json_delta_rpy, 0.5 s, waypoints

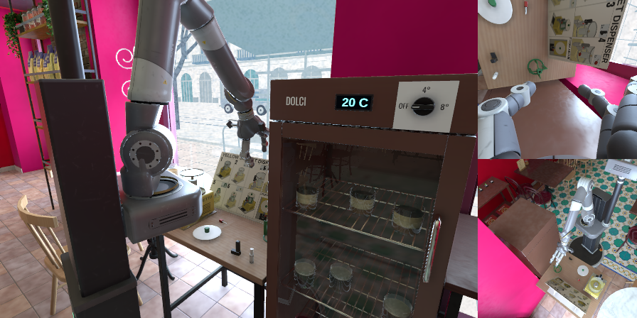R 534 117 376, 41 10 -91, 88 22 42, 77, tips 0 -52 176, 30 123 158, 0 49 178, -30 123 158. Base. Camera -171 -650 639, 60 76 -26, 78 -62 -1

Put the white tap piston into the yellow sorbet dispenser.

{"arm": {"position": {"x": -0.2, "y": 0.0, "z": 0.3}, "thumb": {"thumb_x": 0.0, "thumb_y": 0.1, "thumb_z": 0.0}, "index": {"index_x": 0.0, "index_y": 2.6, "index_z": -2.5}, "middle": {"middle_x": 0.0, "middle_y": 0.2, "middle_z": 0.6}, "ring": {"ring_x": 0.0, "ring_y": 2.6, "ring_z": -2.5}}, "base": {"forward": -85.1, "left": 0.0, "turn_left": 0.0}}
